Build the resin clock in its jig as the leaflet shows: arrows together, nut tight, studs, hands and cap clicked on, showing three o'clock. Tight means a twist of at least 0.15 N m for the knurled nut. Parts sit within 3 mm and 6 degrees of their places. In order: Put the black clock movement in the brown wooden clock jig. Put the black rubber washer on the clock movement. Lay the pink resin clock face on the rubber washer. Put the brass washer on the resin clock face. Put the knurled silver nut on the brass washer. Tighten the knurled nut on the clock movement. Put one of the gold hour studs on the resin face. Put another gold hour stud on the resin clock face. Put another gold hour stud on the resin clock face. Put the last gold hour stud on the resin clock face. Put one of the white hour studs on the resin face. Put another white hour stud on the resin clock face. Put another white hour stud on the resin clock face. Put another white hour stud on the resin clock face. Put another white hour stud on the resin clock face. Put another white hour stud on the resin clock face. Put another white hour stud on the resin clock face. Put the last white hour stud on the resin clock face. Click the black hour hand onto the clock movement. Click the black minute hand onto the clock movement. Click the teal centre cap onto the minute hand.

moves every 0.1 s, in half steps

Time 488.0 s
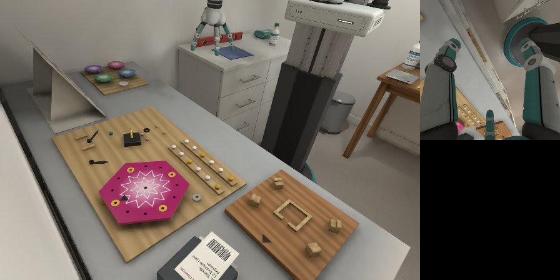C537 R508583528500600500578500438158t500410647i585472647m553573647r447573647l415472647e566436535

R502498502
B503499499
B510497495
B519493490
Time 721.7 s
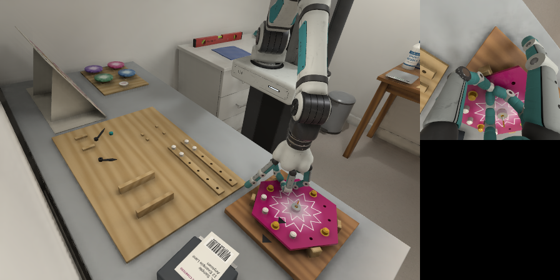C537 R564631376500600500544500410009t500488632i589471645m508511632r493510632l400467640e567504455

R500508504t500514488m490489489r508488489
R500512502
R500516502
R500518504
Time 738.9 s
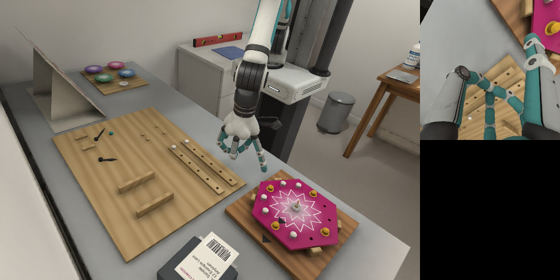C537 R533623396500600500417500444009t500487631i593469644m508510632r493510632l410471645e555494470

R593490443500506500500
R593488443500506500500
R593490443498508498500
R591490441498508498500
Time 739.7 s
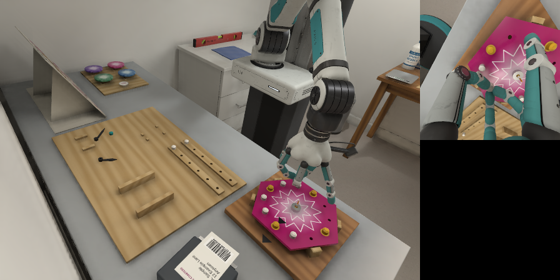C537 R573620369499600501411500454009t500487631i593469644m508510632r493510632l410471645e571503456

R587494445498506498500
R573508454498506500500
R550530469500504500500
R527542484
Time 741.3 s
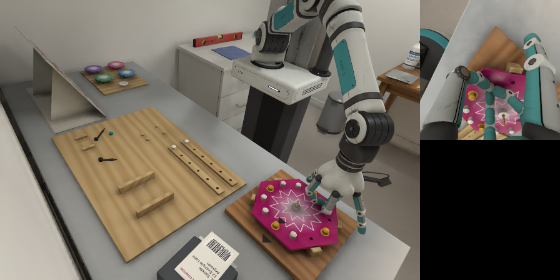C537 R589631358500600500410500457009t500487631i593469644m508510632r493510632l410471645e578516446

hold
hold
R500502502t500513489m492490490r507490491
R500508502
R498512502
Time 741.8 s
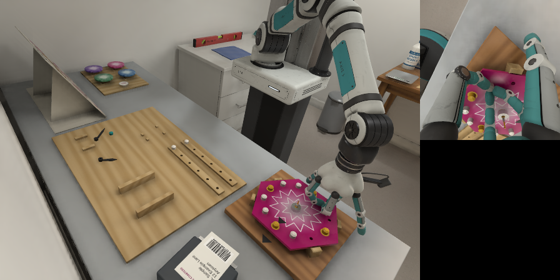C537 R589631358500600500410500457009t500487631i593469644m508510632r493510632l410471645e578516446

R498516502r508489490
hold
R498514502
R498506502
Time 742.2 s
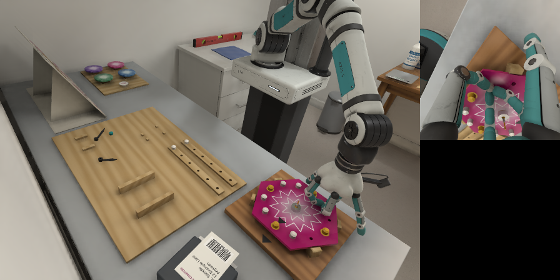C537 R589632358500600500410500457010t500487631i593469644m508510631r492510632l410471645e578517445

R500498504
R500492504
R500488504
hold
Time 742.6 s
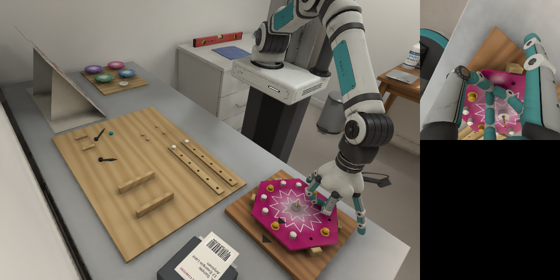C537 R589631358500600500410500457009t500487631i593469644m508510632r493510632l410471645e578516446

hold
Rm491489489
hold
Rt500510492m493491492r506491492
R502498502t500503498m498497498r502497498
R502502502t500499500m500501500r500501500
hold
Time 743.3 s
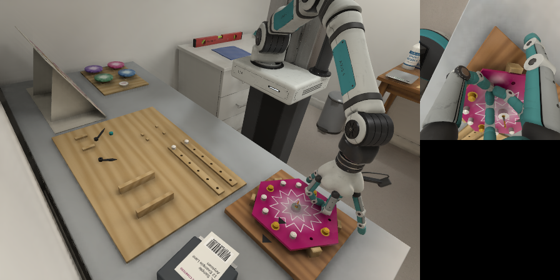C537 R589631358500600500410500457011t500486632i593469644m508511632r492511633l410471645e578516446

Rt500499499m501501499r500501499
R500498504t500499499r500501499
Rt500497500m502502500r498502500
R500496502t500495501i506498496m503504501r496505500l492498496
R500492502i511497493r497504500l487496492
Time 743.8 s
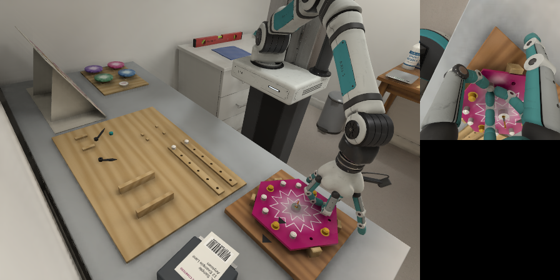C537 R590631358500600500410500457018t500483631i594469643m510514632r490514633l409470645e578516446

R498482504i512497492l487496492
R498468504t500499501i511497492m501501500l488496492
R498440504i509497493l489496491
R494422506500502500500i507498494l492497493
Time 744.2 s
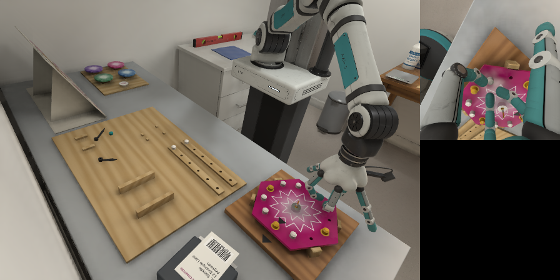C537 R589624358500600500410500457024t500480632i608465633m511516633r488516633l393465634e578513448

R479424513498504500500l495498495
R457444527500508500500i503499497l497499497
R434474540500512500500
R415500549500514500500
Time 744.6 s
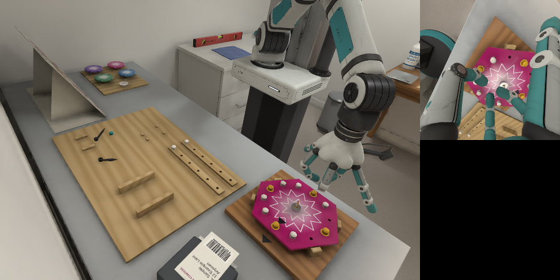C537 R581613363500600499407500462024t500480633i612464630m512516633r488516633l388464629e574504455

R407514553500514500500
R405516554502516500500
R403518556502516500500
R403518556500516500500
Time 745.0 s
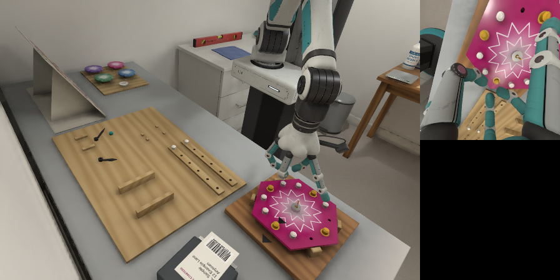C537 R560616374501600500404501473024t500480633i611464631m512516633r488516633l388463629e566499461

R403518556500516502500
R405518556500516502500
R405518556500516502500
R405518556500516500500
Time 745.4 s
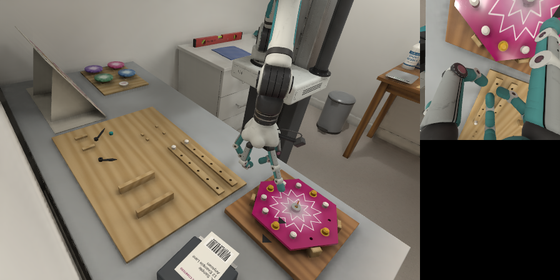C537 R540621386500600500401500485024t500480633i611464631m512516633r488516633l388463629e557496466

R403520554500516500500
R403520554500516502500
R405518556500516502500
R405518556500516502500
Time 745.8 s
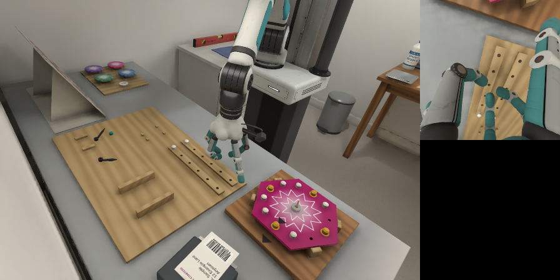C537 R519625397500600500400500497024t500480633i611464631m512516633r488516633l388463629e549496469

R403518554500516500500
R403518556500516500500
R405518556500516502500
R407518553500516502500
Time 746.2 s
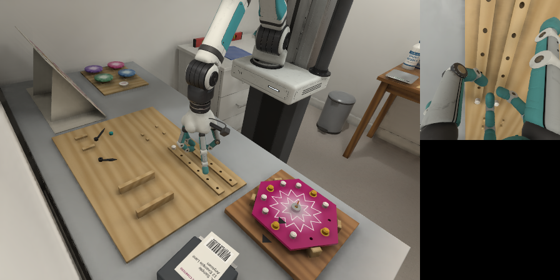C537 R499630409501600499400501509024t500480633i611464631m512516633r488516633l388463629e539498472

R411518551500514502500
R421518547500514502500
R446522533
R469526518500504500500
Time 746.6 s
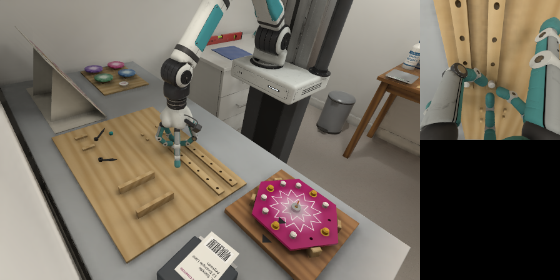C537 R482634418500600499402500518024t500480633i611464631m512516633r488516633l388463629e530501473

R488526507
R496520504500502502500
R502512504
R502502502500500500500
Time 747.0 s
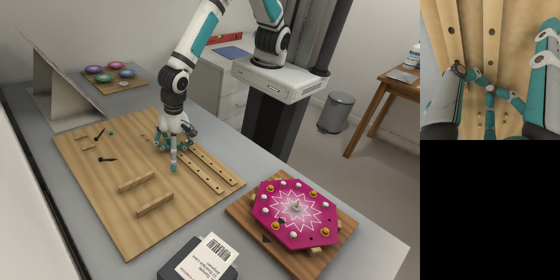C537 R481639418500600500402500519024t500480633i611464631m512516633r488516633l388463629e528503472

hold
hold
Rt500502500m499498500r501499500
Rt500505500m497496500r503496500
